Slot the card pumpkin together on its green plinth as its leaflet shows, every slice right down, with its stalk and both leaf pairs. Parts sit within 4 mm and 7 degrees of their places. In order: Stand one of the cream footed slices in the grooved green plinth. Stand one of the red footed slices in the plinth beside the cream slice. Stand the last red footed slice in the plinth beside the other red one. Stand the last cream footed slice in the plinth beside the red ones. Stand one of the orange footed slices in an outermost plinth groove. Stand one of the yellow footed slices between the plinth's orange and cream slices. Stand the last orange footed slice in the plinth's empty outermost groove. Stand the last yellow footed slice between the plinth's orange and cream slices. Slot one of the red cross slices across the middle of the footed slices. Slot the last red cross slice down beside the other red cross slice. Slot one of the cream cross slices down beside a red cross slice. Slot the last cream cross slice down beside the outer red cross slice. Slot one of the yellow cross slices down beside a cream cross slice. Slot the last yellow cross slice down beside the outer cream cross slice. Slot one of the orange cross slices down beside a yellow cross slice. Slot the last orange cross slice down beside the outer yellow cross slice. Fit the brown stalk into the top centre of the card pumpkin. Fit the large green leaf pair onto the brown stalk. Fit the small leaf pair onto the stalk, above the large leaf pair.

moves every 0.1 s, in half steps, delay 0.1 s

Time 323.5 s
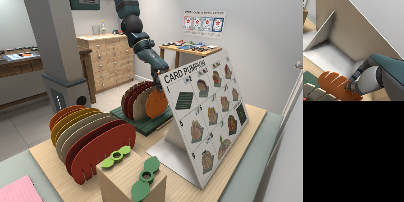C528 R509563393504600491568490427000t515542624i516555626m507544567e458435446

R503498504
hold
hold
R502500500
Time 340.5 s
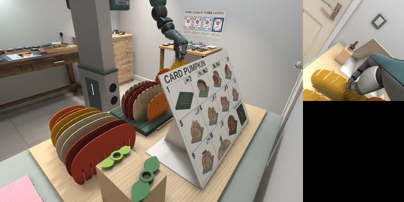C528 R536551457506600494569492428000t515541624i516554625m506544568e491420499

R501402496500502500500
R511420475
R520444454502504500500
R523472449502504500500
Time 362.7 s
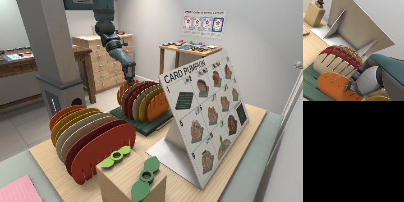C528 R479568416506600493565490425000t516540624i517553626m506544567e453430441

R505508507500498500500
hold
hold
hold
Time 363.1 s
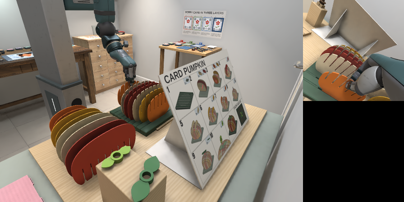C528 R480569417506600493566490425000t517542624i517551625m506544567e454431441

R500484500
R500470500
R500478500
R500492500
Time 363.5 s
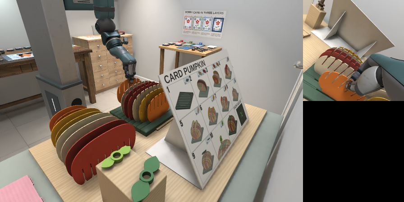C528 R480565417507600493566490425000t516541624i517553626m506544567e453427442

hold
hold
R505500507500498500500t499504498
R511500512500496500500
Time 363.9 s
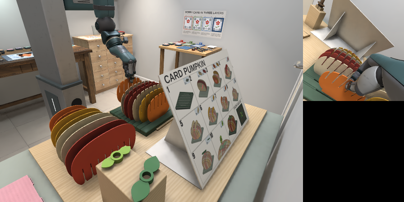C528 R480565417507600493566490426000t516540624i517553626m506544567e453427442

R512500514498494500500
R511500512
R505500507500498500500
R501500504
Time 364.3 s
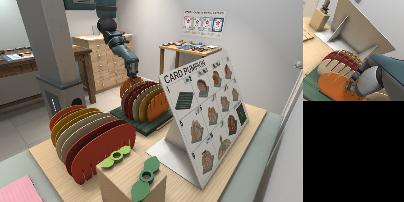C528 R482565419507599492568490428000t515540624i517553626m506544567e455427443

hold
hold
R498500500500502498500
R494500499503506496500
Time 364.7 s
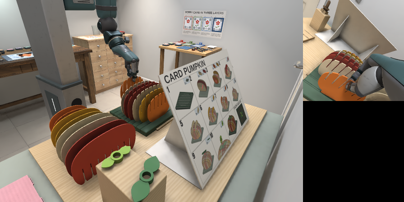C528 R482565420507599492568489427000t515540624i517553626m506544567e455427443

R490500501503508494500
R490498501503510494500
R490500501505510495500
R490502499504508497500
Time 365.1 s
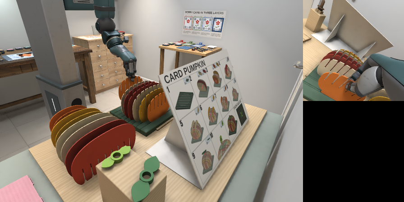C528 R481565420511599494563489423000t515540624i517553626m506544567e454428443

R494512499502506498500
R496518499
R498514500
Rt500504499i500496499
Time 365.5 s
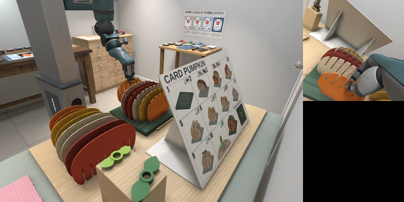C528 R479567420512599496560489421000t515540624i517553626m506544567e454430441

Rt500501500i500499500
Rt500499500i500501500
Rt500498500i500502500
hold
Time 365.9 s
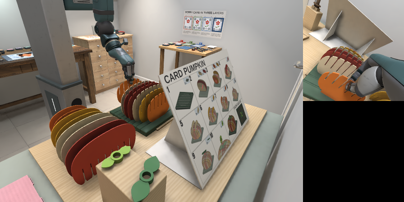C528 R479567420512599496560489421000t515539624i516554626m506544567e454430441

hold
Ri500502500m500500502
R500494500
R500488500t500499500m500500502
R500490500m500500502
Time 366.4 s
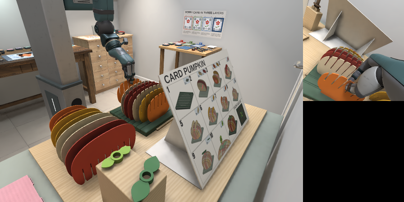C528 R479567420512599496560489421000t515538624i516556626m506544569e454430441

Rm500500502
Rm500500502
Rt500504501i500494500m500500504
hold
Rt500505500
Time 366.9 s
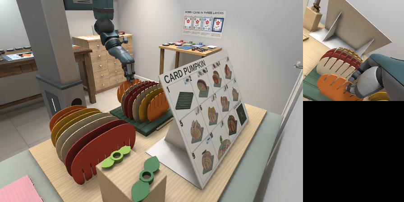C528 R479566420512599496560489421000t515538625i516555626m506544573e454429442

Ri501496499
Rt501506498i501494498m500500498
Rm500500497
R500498500t501507498i501493498m500500497
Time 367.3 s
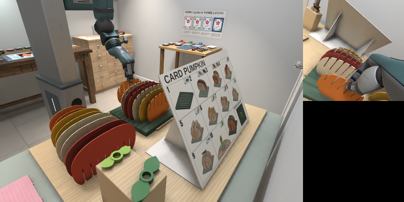C528 R479566420512599496560489421000t515540625i517553626m506544574e454429442

R500488500m500500497
R500480502m500500497
R500484502
Rm500500497
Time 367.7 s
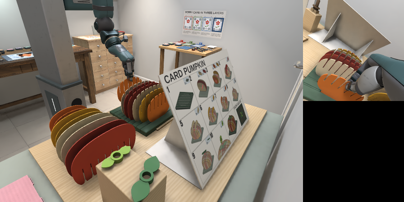C528 R479563420512599496560489421000t515540625i517552626m506544569e453426443

R500500500500500500500
hold
R502500500
R504498499500498502500
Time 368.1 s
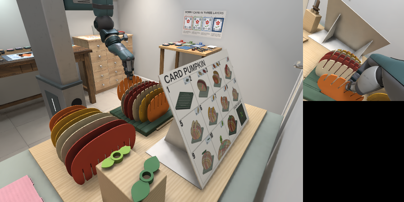C528 R479563420512599496560489421000t515539625i517552626m506544567e453426442

R506498497500496502500
R508500497499496504500
R508500497499496504500
R508500499499496504500
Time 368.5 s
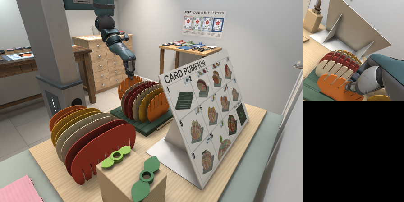C528 R481563419510599496563490423000t515539625i517552626m506544567e453425443

R508500499499496504500
hold
hold
hold
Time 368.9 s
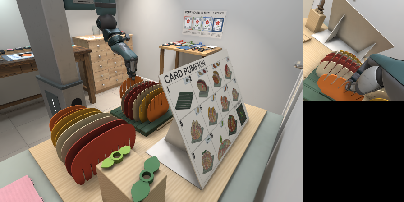C528 R482563419508600496565491424000t515539625i517552626m506544567e454425444

R502500502500498502500
R504504503502498502500
R504506503
R502510502
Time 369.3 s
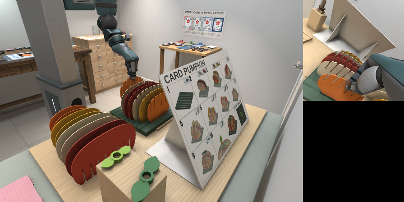C528 R482564419507600496565493425000t515539625i517552626m506544567e454425444

R500512502
R500512502
R502508500
R500506498
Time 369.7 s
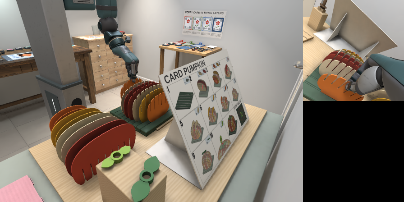C528 R482566420507600497565493425000t515539625i517552626m506544567e455427443

R497504496
R493502493500502500500
R491500491
R491500491500502500500
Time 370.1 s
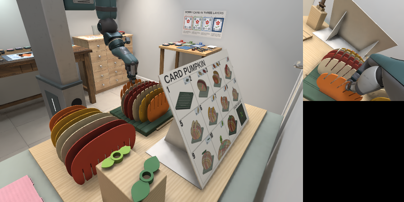C528 R482566419507600496565493424000t515539625i517552626m506544567e454428443

R491500491500504500500
R491500491
R491498491500502500500
R491500491500502500500
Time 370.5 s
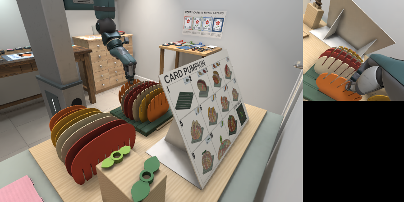C528 R480566417507600496563493423000t515539625i517552626m506544567e453428441

R493504495500502500500
R496508497
R502508502
R505504505500498500500
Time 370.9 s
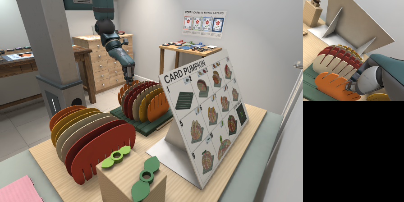C528 R479568416507600496562493422000t515539625i517552626m506544567e453429441

R505502505
hold
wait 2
Rt501504499i501497499
Rt499500500i500501500
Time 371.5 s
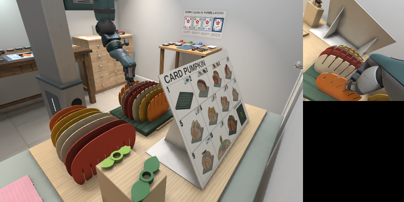C528 R480568416507600496563493423000t515539625i517552626m506544567e453430441

Rt500498500i500502500
Rt500496499i499505500
Rt500496499i498509500m500500502
Ri498510500m500500505
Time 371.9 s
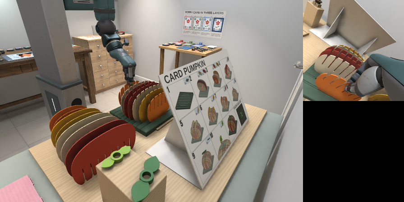C528 R480568416507600496563493423000t515536625i517552626m506544567e453430441

Rt500500499i499505499m500500506
Rt500501500i500501500m500500502
R500490500m500500502
R500474500m500500502
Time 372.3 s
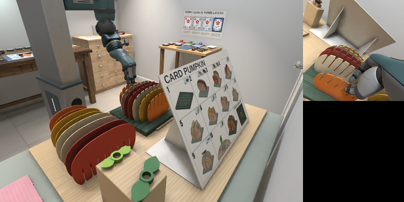C528 R480568416507600496563493423002t515535624i516559626m506544572e453430441

R507462505500496500500t500499500i500501500
R524458513500492502500
R547466524500486502500
R572478536498478502500
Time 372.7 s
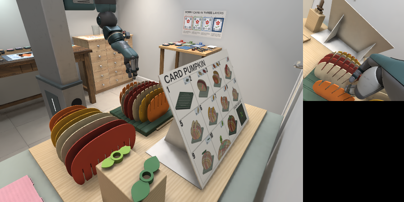C528 R485559419506600496567493426002t515534624i516559626m506544574e454421446

R578488539498476502500
R562494533498482502500
R538496521500490500500
R517498510500496500500
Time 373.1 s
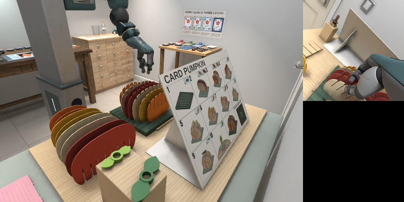C528 R497557425505600495576493436003t515534624i516559626m506544574e458420452

R505498505
hold
hold
B503500499
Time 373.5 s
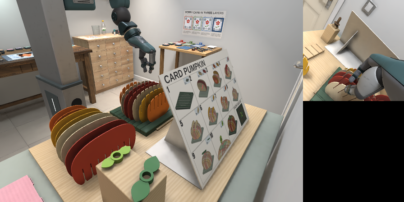C528 R498557426506600495577493437003t515534624i516559626m506544574e459420453

B512500496
B525500493
B537500490
B548499486
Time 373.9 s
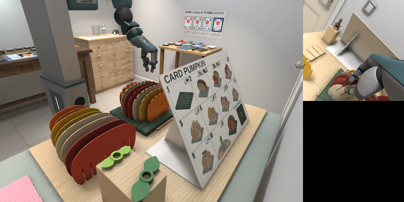C528 R501557430506600496576493436003t515534624i516559626m506544574e462420457

B556499483
B561499483
B563499483
B563499483
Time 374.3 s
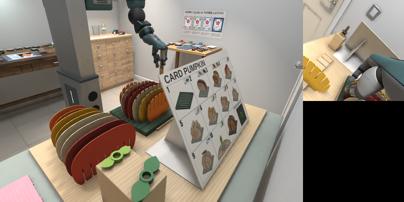C528 R513557445505600495573493432003t515534624i516559626m506544574e475420472

B559499484
B552499485
B543499488
B532500492
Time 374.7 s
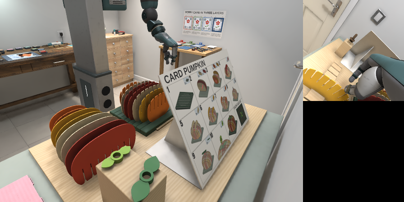C528 R526557458505600495569493428003t515534624i516559626m506544574e489420488

B519500496
hold
hold
hold
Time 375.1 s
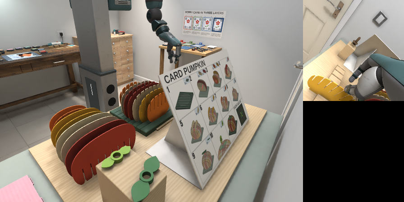C528 R530557462505600495569493428003t515534624i516559626m506544574e494420493

hold
hold
hold
hold
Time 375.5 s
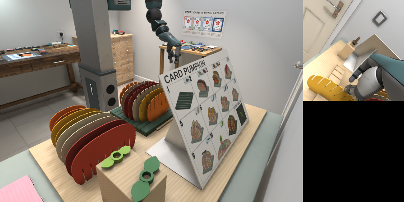C528 R530557462505600495569493428003t515534624i516559626m506544574e494420493

R502522498
R506546501
R504552501
R500546500498500500500
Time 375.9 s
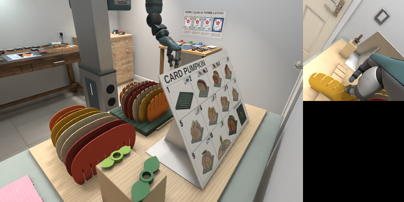C528 R530564462505600495569493428003t515534624i516559626m506544574e496424492

R498528500
hold
R500500502500500500500
Rt500506500i500494500
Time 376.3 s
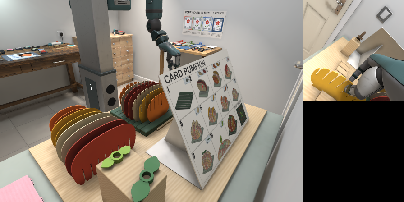C528 R530568462505600494569492428003t515534624i516559626m506544574e498431490

hold
Ri501493500
Rt501505500i501495499
Rt501503499i501495499
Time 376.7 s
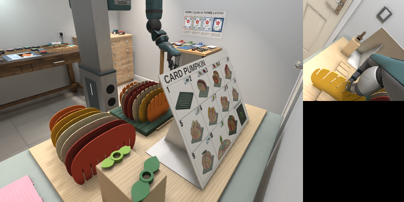C528 R530568462505600494569492428000t515539625i516553626m506544574e498431490

Rt501505498i501494498m500500497
hold
Rt500507498i501493498m500500497
Ri501494498m500500497
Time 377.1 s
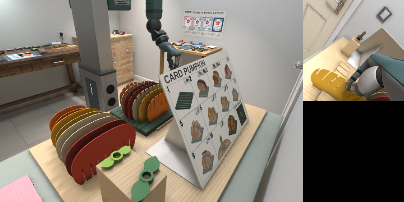C528 R530568462505600495569492428000t515539624i517552626m506544571e498431490

R500496500m500500497
R500482500
R500464500
R500448500t501508498i500497499m500500498
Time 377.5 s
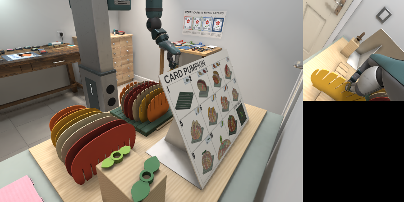C528 R530566462505600495569492428000t515538625i517550625m506544568e497429491

R500438500
R502420500
R500406500
R500400500
